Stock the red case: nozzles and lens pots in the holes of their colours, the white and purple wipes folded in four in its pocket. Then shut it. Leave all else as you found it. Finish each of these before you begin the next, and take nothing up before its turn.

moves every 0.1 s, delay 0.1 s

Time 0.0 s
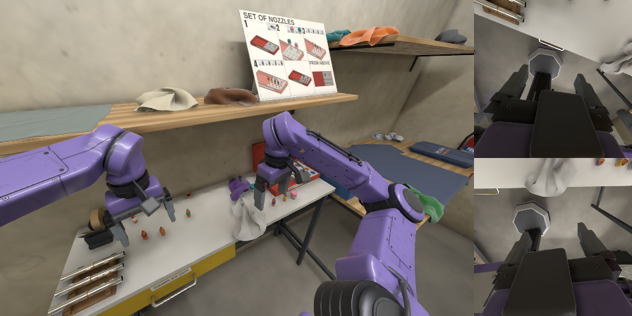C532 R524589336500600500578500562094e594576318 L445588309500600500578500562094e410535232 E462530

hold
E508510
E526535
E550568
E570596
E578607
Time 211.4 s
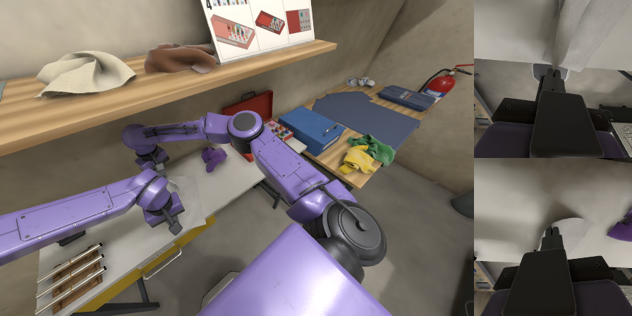C549 R421634340500600500561500579002e504566330 L446635295500600500584500554003e392554235 E462548

R494498494500523500500e496499496 L491498491
R494500494499522500500e495498495 L491498491499498500500
R495500494500522501500e495498497 L491499491
R494500494500522501500e495496496 L490499491
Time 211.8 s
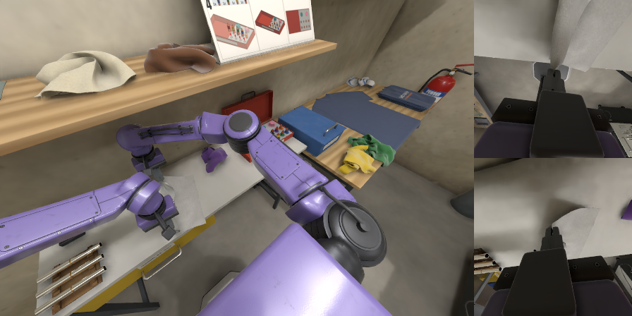C549 R419633338500600500581500559002e501565328 L442634292500600500583500556003e389553231 E462548

R494500493499522501500 L490500491500498500500
R492500492498522502500 L491501491
R491501492497522503500 L491502491500498500500
R491502492497522504500 L492502491
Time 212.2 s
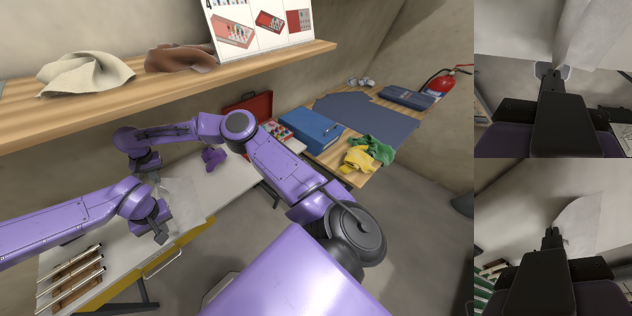C549 R417633336499600499594501535002e500563327 L439634289500600500582500557003e387553227 E462548

R492503492497522504500 L492502492500498500500
R491503492497521504500e498499499 L492503492
R491503492497521504500e499501500 L491504492500498500500
R490503492497521504500e500502500 L491505492
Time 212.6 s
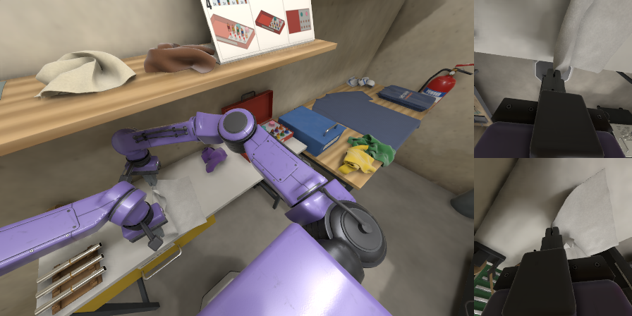C549 R414634333494600496599506508002e499562326 L436635285500600500581500559003e385553224 E462548

R491504492497522504500 L491505492500498500500
R491504492497522504500 L492505491
R491504492496522504500 L492504491500498500500
R491504493496522504500 L492505492500498500500
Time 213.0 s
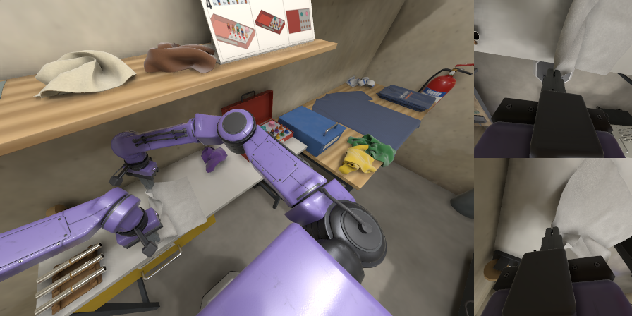C549 R411635330488599495598511481002e499562326 L433636282501600500580500560003e383554220 E462548

R491505493497522504500 L492506492
R490506493497521504500 L491507491500498500500
R489507492498521504500e497499497 L491508490
R488509490498521505500 L489510489
